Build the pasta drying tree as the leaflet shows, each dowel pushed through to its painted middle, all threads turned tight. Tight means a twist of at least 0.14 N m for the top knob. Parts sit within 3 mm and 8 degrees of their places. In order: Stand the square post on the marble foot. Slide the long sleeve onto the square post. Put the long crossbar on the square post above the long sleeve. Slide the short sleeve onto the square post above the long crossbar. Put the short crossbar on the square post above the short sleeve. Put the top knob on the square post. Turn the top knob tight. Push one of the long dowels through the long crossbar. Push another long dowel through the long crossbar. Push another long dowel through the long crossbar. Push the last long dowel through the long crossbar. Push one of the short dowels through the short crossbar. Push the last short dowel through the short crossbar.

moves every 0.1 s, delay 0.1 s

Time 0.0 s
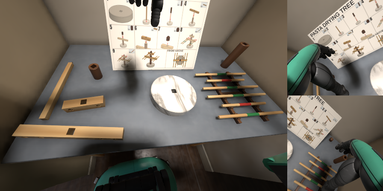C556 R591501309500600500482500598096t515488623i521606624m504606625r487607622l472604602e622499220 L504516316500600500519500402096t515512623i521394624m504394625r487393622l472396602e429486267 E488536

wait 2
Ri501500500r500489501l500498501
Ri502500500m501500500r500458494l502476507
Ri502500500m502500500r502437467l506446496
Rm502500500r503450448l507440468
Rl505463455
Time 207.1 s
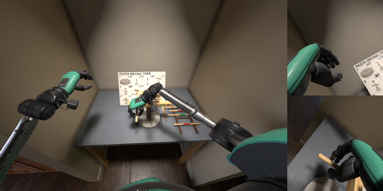C541 R491621342502600504400502498019t515530625i524564626m506564625r490541564l478540558e579585293 L435566351522562575497578437019t515470625i521436625m504436625r488435622l472433609e400592227 E485540

R500485499r500499501l500500501
R500483499r500499501
R500486499
R500492500l501499501
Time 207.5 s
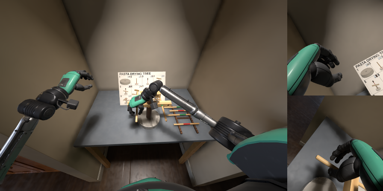C541 R491615342502600504400502498019t515530625i524564626m506564625r490540566l478540559e579584294 L435566351522562575497578437019t515470625i521436625m504436625r488435622l472433609e400592227 E485540

hold
hold
hold
R506493498500503502500t500503499i500498499m500499499
R512484495500506504500t501508498i500496499m500497499r500500499l500500499
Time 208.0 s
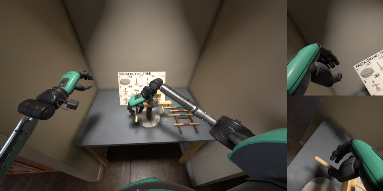C542 R491614342502600504400502498018t515530625i524563626m506564625r490540566l479539560e580584294 L435566351522562575497578437019t515470625i521436625m504436625r488435622l472433609e400592227 E485540

R522475493500510506500t500502500i500499500m500499500r499500500l500501500
R529470492501513507500t500504499i500498500m500499500r500500499l500500499
R537469493500516508500t500507498i499497499m500497499r500500497l500500497
R542471495499518508500t500498500i500499500m500499500r500500501l500500501
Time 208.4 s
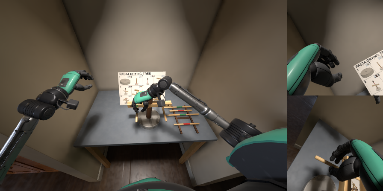C542 R500604339494600506401493513011t515535624i524561625m506562625r490540565l479539559e593581286 L435566351522562575497578437019t515470625i521436625m504436625r488435622l472433609e400592227 E485540

R546478498498519506500t500499500r500500501l500500501e542484468
R549485502498519505500t500495502i500502501r500500502e540481466
R552494506497519504500t500497501e537479464
R554501510497519503500e531479465
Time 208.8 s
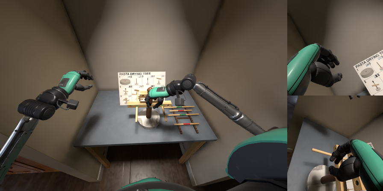C541 R519596339486599507409485539011t515534624i523561625m506561625r490540566l478539559e610573273 L435566351522562575497578437019t515470625i521436625m504436625r488435622l472433609e400592227 E485540

R553509514496519502500e521486468
R552515517496518501500e512495471
R551521520496518500500
R549524521497518500500
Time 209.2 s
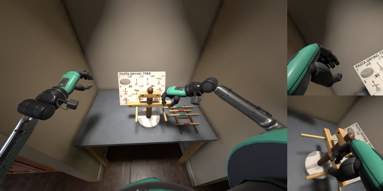C541 R539599344485599506422484561013t515533624i523561626m506561625r490540566l478539559e616570261 L435566351522562575497578437019t515470625i521436625m504436625r488435622l472433609e400592227 E485540

R546529522497518499500
R543532523497517498500
R540534525496517498500
R538536525496517497500
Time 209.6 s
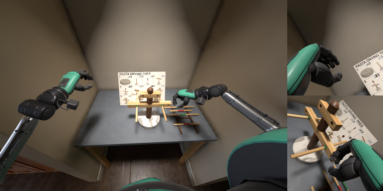C541 R558611353486599505439488578013t515533624i523561626m506561625r490540566l478539559e615573257 L435566352522562575497578437019t515470625i521436625m504436625r488435622l472433609e400592227 E485540

R535538525497518497500
R532539525497518496500
R528540524497519496500
R525540523497519495500
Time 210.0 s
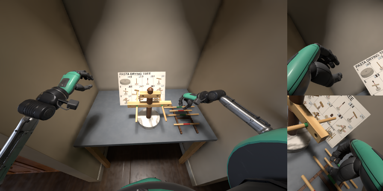C541 R572626363491600502460494591013t515533624i523561626m506561625r490540566l478539559e612577261 L435566351522562575497578437019t515470625i521436625m504436625r488435622l472433609e400592227 E485540

R520541520498519495500
R516540518498518495500
R511538514498516495500
R507533511499513496500
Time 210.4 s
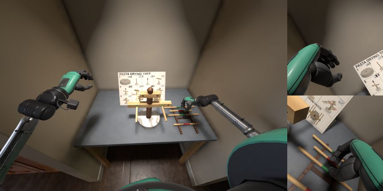C541 R581642370497600500485500599013t515533624i523561626m506561625r490540566l478539559e604584266 L435566351522562575497578437019t515470625i521436625m504436625r488435622l472433609e400592227 E485540

R503527506499509497500
R501520503500505498500
R500511502
hold
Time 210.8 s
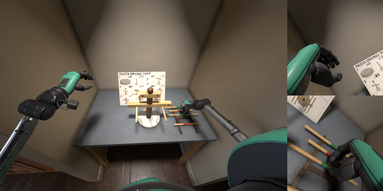C541 R583652373500600499496501600013t515533624i523561626m506561625r490540566l478539559e599588267 L435566351522562575497578437019t515470625i521436625m504436625r488435622l472433609e400592227 E485540

hold
hold
R500503500
R500506501
R500510501500500499500
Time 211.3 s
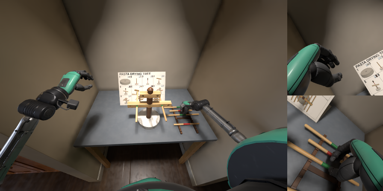C541 R583653373501600499496501600013t515533624i523561626m506561625r490540566l478539559e599588268 L435566352522562575497578437019t515470625i521436625m504436625r488435622l472433609e400592227 E485540

R500513501
R500516501
R500516501
R500514500
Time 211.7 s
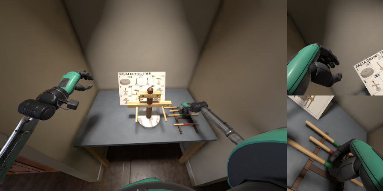C541 R583658374501600499496501600013t515533624i523561626m506561625r490540566l478539559e596590269 L435566351522562575497578437019t515470625i521436625m504436625r488435622l472433609e400592227 E485540

R500510500
R500505500
R500501500
hold
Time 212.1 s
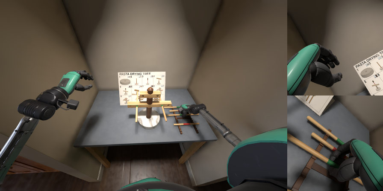C541 R582662374501600499496501600013t515533624i523561626m506561625r490540566l478539559e595591269 L435566351522562575497578437019t515470625i521436625m504436625r488435622l472433609e400592227 E485540

Rt500503500i500497500m500498500
Rt500505500i500495500m500496500
Ri500494500
Rt500499500i500499500
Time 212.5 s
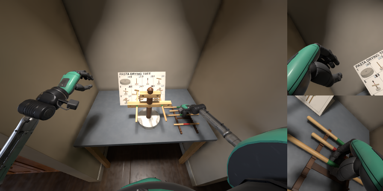C541 R583662374502600499496501600009t515534625i524558626m506559625r490540566l478539559e595591269 L435566352522562575497578437019t515470625i521436625m504436625r488435622l472433609e400592227 E485540

Rt500505498i500497498m500499499
Rt501510497i499496498m500498499r500501498l501500498
Rt501513496i499495498m500497498r500500497
Rr500500497l501501497
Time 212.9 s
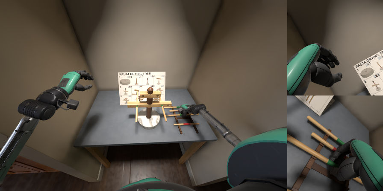C541 R583662373502600499496501600007t515536624i524558625m506559625r490540564l479539558e595591269 L435566352522562575497578437019t515470625i521436625m504436625r488435622l472433609e400592227 E485540

Ri499494498m500496498r500500497
Rt501510497r500500497l501500498
Rr500500497l500500498
hold
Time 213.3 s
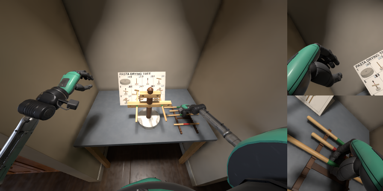C541 R583662373502600499496501600007t515536624i524558625m506559625r490540561l479540555e595591269 L435566352522562575497578437019t515470625i521436625m504436625r488435622l472433609e400592227 E485540

R500497500r500501497l500500498
R500492500500499500500
R500485499500497500500r500501498l500501498
R500480498501494501500
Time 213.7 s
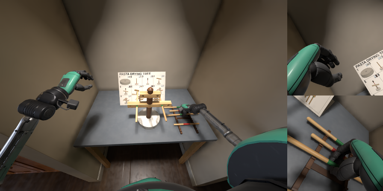C541 R583659373502600499494501600007t515536624i524557625m506559625r490541558l479540553e597590269 L435566351522562575497578437019t515470625i521436625m504436625r488435622l472433609e400592227 E485540

R499478497501490502500r499501498
R499477495502486502500
R497477493502483503500r500501499l500501499
R496478490502481503500
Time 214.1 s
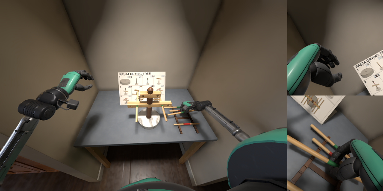C541 R582650372499600502477498597007t515536624i524557625m506559625r490542556l478541552e603584267 L435566352522562575497578437019t515470625i521436625m504436625r488435622l472433609e400592227 E485540

R494478488502480503500
R493478486503480503500
R491478483503480503500
R490478482502480503500
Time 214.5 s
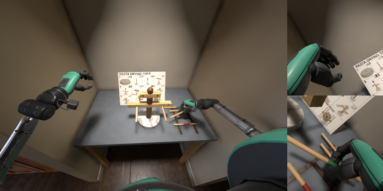C541 R579642366495600505451493587007t515536624i524557625m506559625r490542556l478542551e610578264 L435566352522562575497578437019t515470625i521436625m504436625r488435622l472433609e400592227 E485540

R488479480502480503500
R487480478502480504500
R485481475502480504500
R484482473502480503500
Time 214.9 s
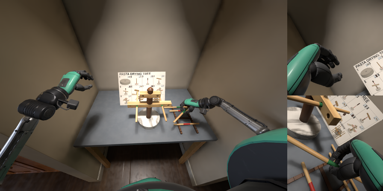C541 R573633358489599506429488570007t515536624i524557625m506559625r490542556l478542551e614574259 L435566352522562575497578437019t515470625i521436625m504436625r488435622l472433609e400592227 E485540

R482483471502480503500
R480484469502480503500
R478486466502480503500
R477487463502480503500
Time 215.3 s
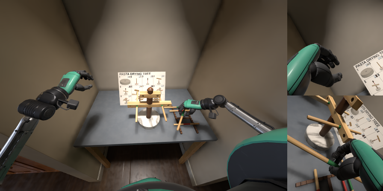C541 R565627345484599505413483547007t515536624i524557625m506559625r490542556l478542551e615573254 L435566352522562575497578437019t515470625i521436625m504436625r488435622l472433609e400592227 E485540

R476488459501480503500t502510497r499501499
R475489455501480503500
R475491455502480502500
R475493458502480502500
